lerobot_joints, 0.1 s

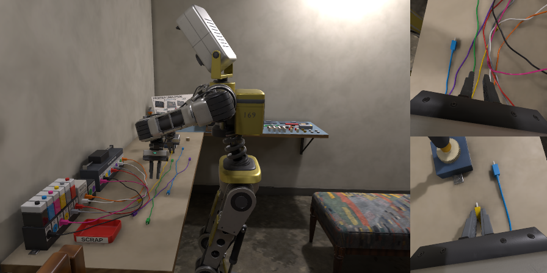R joints 72 76 -113 91 -124 61 -56, 346 -549 17, 0 -42 -91, -100 1 0, 11. L joints 69 -13 -104 70 -107 100 -4, 345 -53 51, 1 42 -91, 100 -3 -1, 21. Torso joints 453. Base. Camera 44 1190 579, 5 -96 -26, -100 -6 1
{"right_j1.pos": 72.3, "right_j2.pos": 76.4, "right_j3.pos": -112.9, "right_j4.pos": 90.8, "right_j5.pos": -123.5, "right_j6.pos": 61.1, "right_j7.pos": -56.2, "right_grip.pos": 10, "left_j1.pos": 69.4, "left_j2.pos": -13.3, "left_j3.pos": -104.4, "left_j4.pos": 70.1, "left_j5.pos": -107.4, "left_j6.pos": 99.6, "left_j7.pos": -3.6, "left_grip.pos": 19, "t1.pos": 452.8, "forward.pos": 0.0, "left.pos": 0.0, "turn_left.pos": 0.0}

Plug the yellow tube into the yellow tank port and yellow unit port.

{"right_j1.pos": 73.4, "right_j2.pos": 78.0, "right_j3.pos": -112.1, "right_j4.pos": 92.3, "right_j5.pos": -123.3, "right_j6.pos": 62.6, "right_j7.pos": -57.4, "right_grip.pos": 0, "left_j1.pos": 69.4, "left_j2.pos": -13.3, "left_j3.pos": -104.4, "left_j4.pos": 70.1, "left_j5.pos": -107.4, "left_j6.pos": 99.6, "left_j7.pos": -3.6, "left_grip.pos": 19, "t1.pos": 452.8, "forward.pos": -0.2, "left.pos": 0.0, "turn_left.pos": 0.0}
